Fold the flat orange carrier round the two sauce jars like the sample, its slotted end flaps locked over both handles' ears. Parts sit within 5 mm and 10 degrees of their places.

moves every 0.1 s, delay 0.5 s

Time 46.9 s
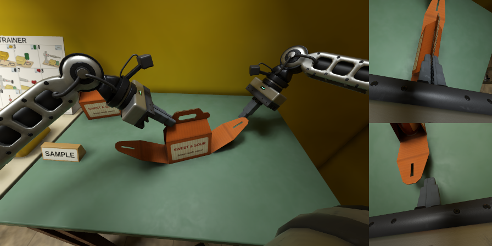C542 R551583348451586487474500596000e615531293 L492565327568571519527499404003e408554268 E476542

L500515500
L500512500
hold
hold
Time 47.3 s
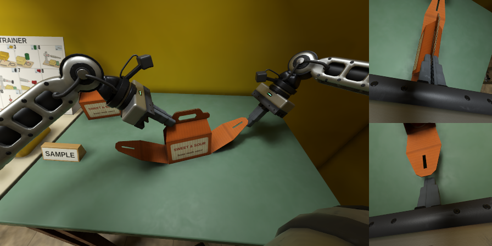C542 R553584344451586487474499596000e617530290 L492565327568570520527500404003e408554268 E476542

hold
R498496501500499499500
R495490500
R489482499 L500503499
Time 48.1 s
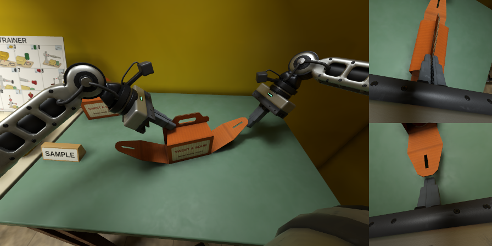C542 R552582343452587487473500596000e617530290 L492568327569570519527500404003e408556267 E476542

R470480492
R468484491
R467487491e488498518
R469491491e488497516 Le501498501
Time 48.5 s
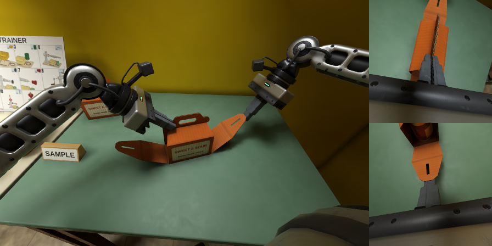C542 R545572342452587486472500596000e615530293 L492568326569570519527500404003e408556267 E476542

R473495492e489498515
R479498494
R484499496
R487500497
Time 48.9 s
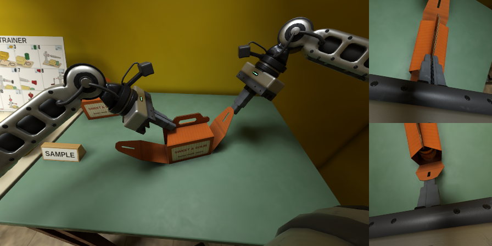C542 R534565338453587486472500596000e612531298 L492568326569570519527500404003e408556267 E476542

R488502497
R489503497
R490503497
R492503498
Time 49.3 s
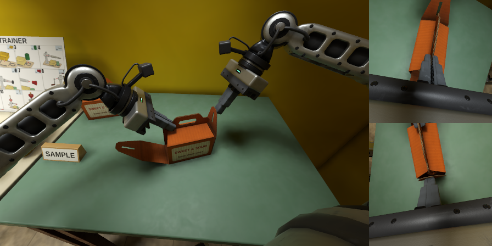C542 R521563335453587486472500596000e607531305 L492569326569570519527500404003e408556267 E476542

R495503499
hold
hold
hold
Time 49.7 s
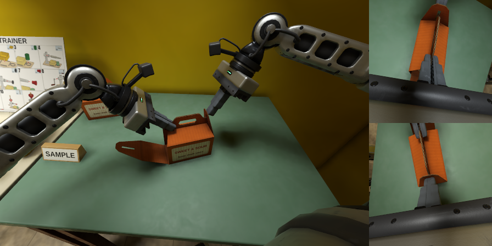C542 R517563334452587486472500596000e605531307 L492569326569570519527500404003e408556267 E476542

L500500500500500500500
hold
hold
hold
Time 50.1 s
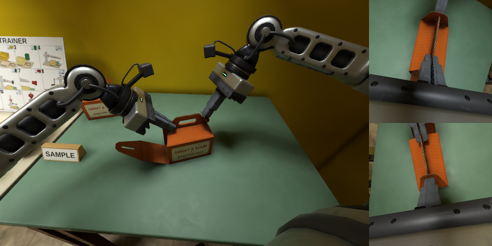C542 R514564333452587486472500596000e604531308 L492569326569570519527500404003e408556267 E476542

L500500500500500500513
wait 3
L498499500
L493495498500500501500
L485490495499500502500
L474486492499500503503
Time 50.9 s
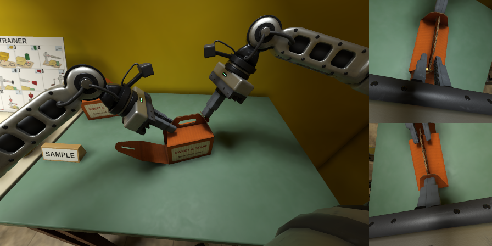C542 R514564333452587486472500596000e604531308 L492569326569570519527500404016e408556267 E476542

L463488490499500504495
L455495487498500507500
L451502486497500509496
L449506486497500510500
L449510486497499510495
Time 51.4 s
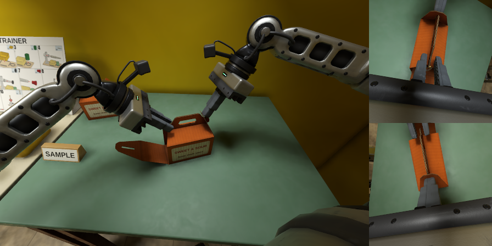C542 R514564333452587486472500596000e604531308 L488566325567571519527500404017e404553265 E476542

L452515486497499509500
L460521489498500507500
L473526493498500505500
L488529496
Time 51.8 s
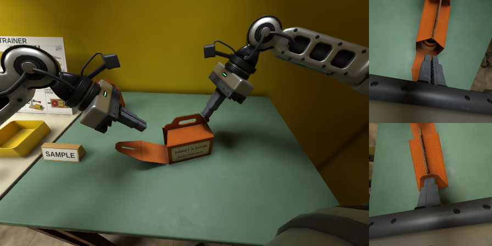C542 R514564333452587486472500596000e604531308 L469564319559579517528500404003e394550257 E476542

L503528501
L511525503500500501500
L511517503
L508508502
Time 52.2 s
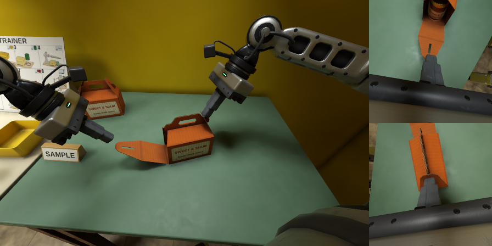C542 R514564333452587486472500596000e604531308 L450571314550586515529500404000e387550247 E476542

L504498502
L505489502
L510480503
L517475505
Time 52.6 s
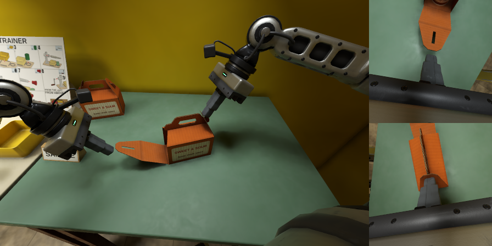C542 R514564333452587486472500596000e604531308 L451582314548587514529500404000e389554247 E476542

L522474507
L526475508
L529477508
L531481509
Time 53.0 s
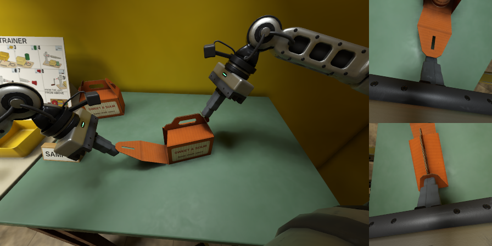C542 R514564333452587486472500596000e604531308 L453582315548587514529500404000e390554248 E476542

L532485509
L532488509
L529492509
L525495508
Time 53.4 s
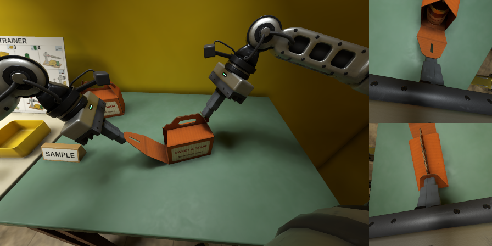C542 R514564333452587486472500596000e604531308 L462571317548587514529500404000e394549257 E476542

L519498506
L515500504
L513501504
L512502504
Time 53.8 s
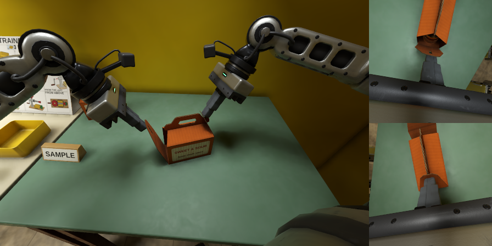C542 R514564333452587486472500596000e604531308 L477563321548587514529499404000e404544268 E476542

L510503503
L509503502
L507502502
L504501502
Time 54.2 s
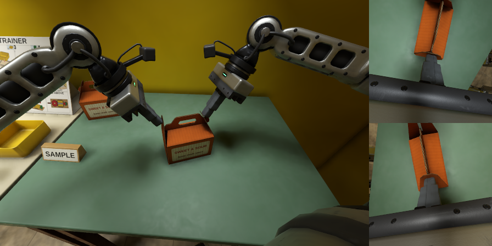C542 R514564333452587486472500596000e604531308 L485563324548587514529500404000e410543272 E476542

L503501501
hold
hold
R505495501 L496495498
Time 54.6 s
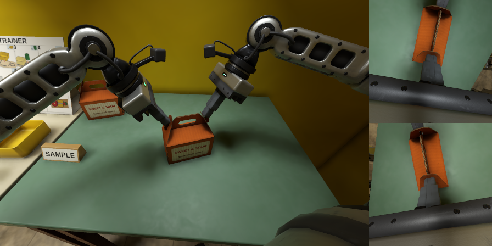C542 R514564333452587486472500596000e604531308 L489564325548587514529500404000e412543274 E476542

R513488502500500500519 L489488495500500499519
R523478502 L480477491
R529469502500500500540 L474470486500500500540
R532464500500500500529 L473465483500500500529
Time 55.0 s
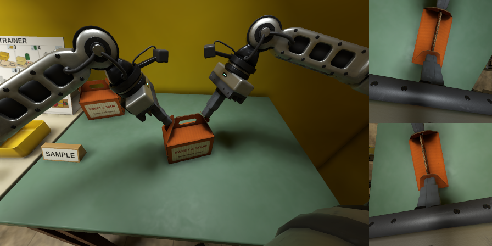C542 R515564333452587486472500596000e604531308 L490564325547587514529500404000e413543274 E476542

R530465498499500500518 L475465483500500500520
R523473498 L481472486
R515482499 L488481490
R508491499 L494491495
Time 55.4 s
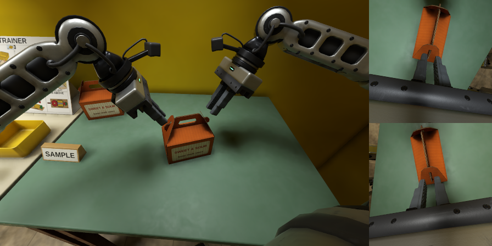C542 R521557334452587486472500596033e607529304 L484557323548586514529500404034e407539271 E476542

hold
hold
hold
hold
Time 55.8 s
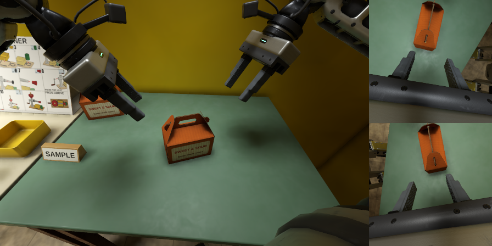C542 R532545333452587486472500596060e610528301 L475545317548586515529500404061e402535268 E476542

hold
hold
hold
hold
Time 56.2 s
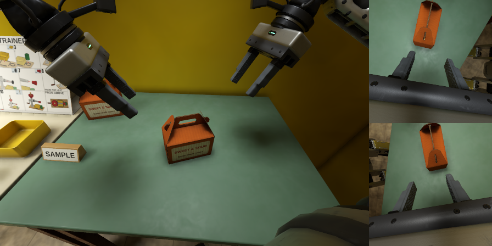C542 R534543333452587485472501596060e610528300 L474543315548586514529500404061e401533267 E476542

hold
hold
hold
hold
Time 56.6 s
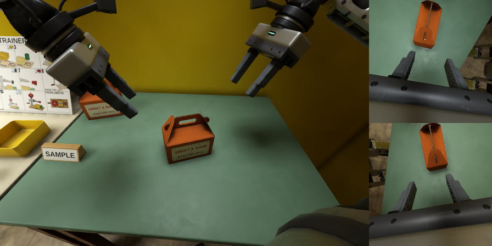C542 R534543333452587485472501596060e610528300 L474543315548587514529500404061e401533267 E476542

hold
hold
hold
hold
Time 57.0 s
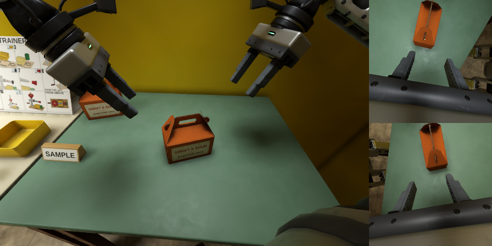C542 R534543333452587485472501596060e610528300 L474543315548587514529500404061e401533267 E476542

done
